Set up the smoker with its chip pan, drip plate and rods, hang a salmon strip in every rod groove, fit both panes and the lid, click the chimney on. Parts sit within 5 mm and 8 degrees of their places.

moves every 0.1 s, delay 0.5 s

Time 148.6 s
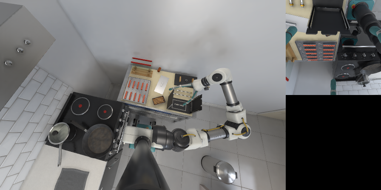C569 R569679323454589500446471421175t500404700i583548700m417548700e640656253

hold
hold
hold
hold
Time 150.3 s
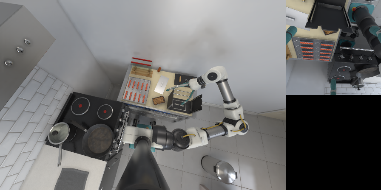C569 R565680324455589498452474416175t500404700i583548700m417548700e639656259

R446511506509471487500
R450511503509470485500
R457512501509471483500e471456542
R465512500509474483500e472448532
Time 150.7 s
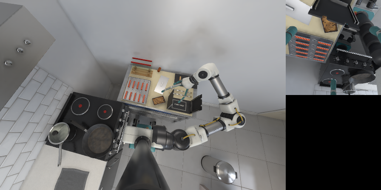C569 R555683327461592496467481408175t500404700i583548700m417548700e636654268

R475510499508477483500e474445523
R483508498506482485500e478457517
R489507499505486488500e482469512
R494505499503491492500e489480506
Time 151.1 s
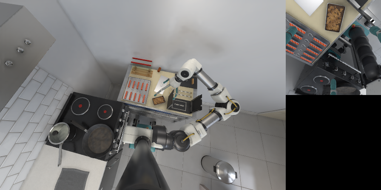C569 R540687329476597494496493400175t500404700i583548700m417548700e628647286

R497502499
hold
hold
hold
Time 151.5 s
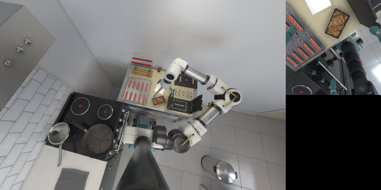C569 R534690329495600498519499402175t500404700i583548700m417548700e620631296

hold
R498509499t500505500i495497500m505497500
R499521499t500511500i491495500m509495500
R500539499t500512500i490494500m510494500
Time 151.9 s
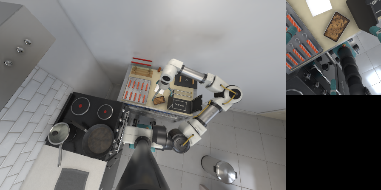C569 R534691329500600500525500403175t500404700i583548700m417548700e616626298

R501552499t500511500i491495500m510495500
R501561498t500511500i490495500m510495500
R501565498t500505501i494496501m506496501e504529502
R501567498501499499500t500519501i476486502m523486502
R501568498t500502499i499499499m501499499
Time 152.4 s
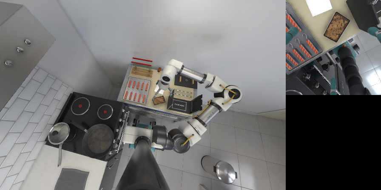C569 R534694329500600500525500403167t500410700i578545700m422545700e616627299

R502566497t500511500i487493500m513493500
R504561497t500492499i511506498m489506498
R504550497i507504499
R504538498
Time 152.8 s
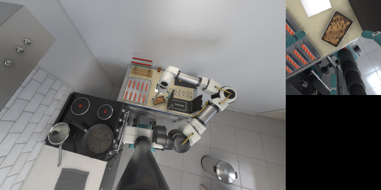C569 R534711329500600499525499403140t500424700i566538700m434538700e617635300

R502523498
hold
hold
hold
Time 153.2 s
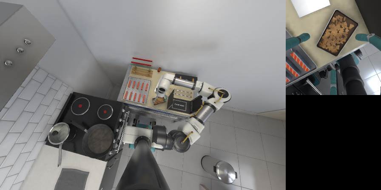C569 R535732329501600500526500403116t500433700i555532701m445532701e617644301

hold
R501507494
R503514490500500501500
R505522487e508510490
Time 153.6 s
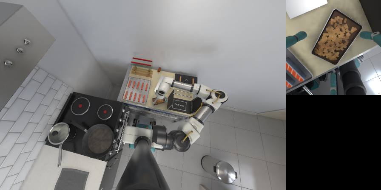C569 R536742329501600500526500403135t500426700i564537700m436537699e618650301

R504525489e507510492
R503524492
R500520496
R500513498
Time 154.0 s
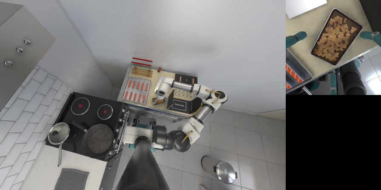C569 R537743328501600500526500403135t500426700i564537700m436537699e618650301

R499507499
hold
Rt500503500i498499500m503499500
Rt500508500i493496500m508496500
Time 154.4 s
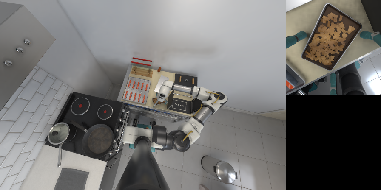C569 R538750325500600500526500403135t500426700i564537700m436537699e619653299

Rt500512500i489494500m511494500
Rt500512500i489494500m511494500
Rt500499500i488493500m511494500
Rt500501500i498499500m501499500
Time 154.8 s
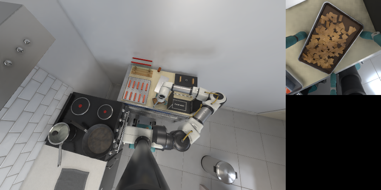C569 R538753325500600500526500403135t500426700i564537699m436537699e619654299

Rt500507500i493495501m506495501
Rt500515500i487492501m512492501
Rt500517500i481488500m518488500
hold
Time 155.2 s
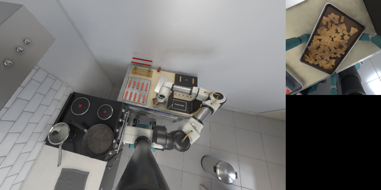C569 R538753325500600500526500403116t500437699i556533699m445533699e619654299

Rt500518500i484488500m516487499
Ri489488500m513487499
hold
Ri489487499m511486499
hold
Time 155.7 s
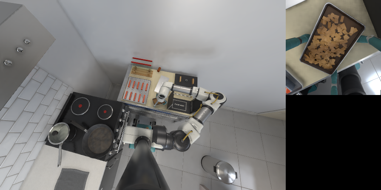C569 R538753325500600500526500403106t500437699i548531699m452531700e619654299

R499498499i490486499m510485499
R499488499
R498474500
R498457500i492486499m509485499
R498442499
R499432499e508468490
R499425499e506464489
R499423499e505464489
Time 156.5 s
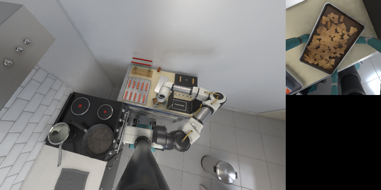C569 R538752325500600500526500403103t500437699i547530699m454530700e619654299

R499421498i493486499m508485499e504463488
R500421498
R503421498
R510424497i494486499m507485499
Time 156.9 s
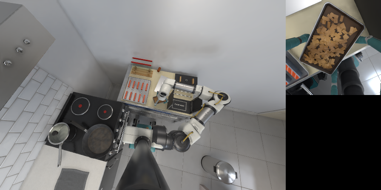C569 R538738325499600500526501403104t500436699i547530699m454530700e621648297

R520428495500502500500
R534439493500508500500
R546452491500516500500i495486500m506485500
R558468489500521500500e530504444
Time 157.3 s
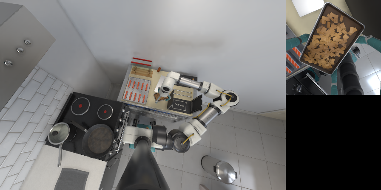C569 R538714325499600501526501403104t500436699i547529699m453530699e621636295

R565481487500524499500e532510437
R569496487500525499500
R569509487500525499500
R564524488499522499500
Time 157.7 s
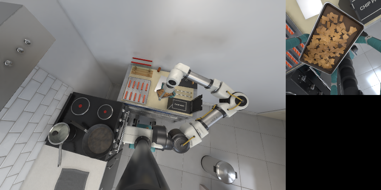C569 R544692324499600501524501403104t500436699i547529699m453529699e625628288

R557537489499517499500
R546551491500511499500
R535561493
R525568494
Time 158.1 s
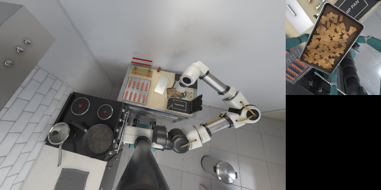C569 R563684321499600501500501400104t500435699i547529700m453529700e634630270

R517572495
R513574496
R511574496
R509573497
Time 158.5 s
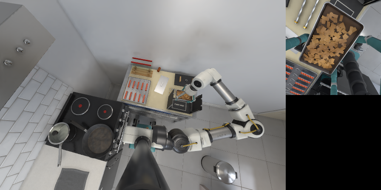C569 R582694318499600500479500402104t500435699i547529700m453529700e639640253

R507569497e501510496
R504558498e500506500
R501544498
R499526499
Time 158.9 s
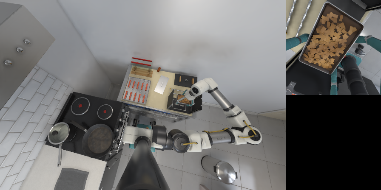C569 R589716317500600500478500403104t500435699i547529700m453529700e641647245

R499513498
R499504499
R499500499500500500500
hold
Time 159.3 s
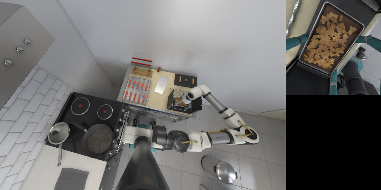C569 R592739316500600500478500403104t500435699i547529700m453529700e641651244

hold
R498505501499501500500
R497511502
R497515502
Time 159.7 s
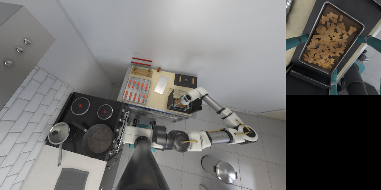C569 R592746316500600501478501403104t500435699i547529700m453529700e641651245

R498514501t500515500i495491499m506491499
R499510500t500505500i499497500m502496500
Rt500499500i501500500m499500500
Rt500499500i501501500m498500500
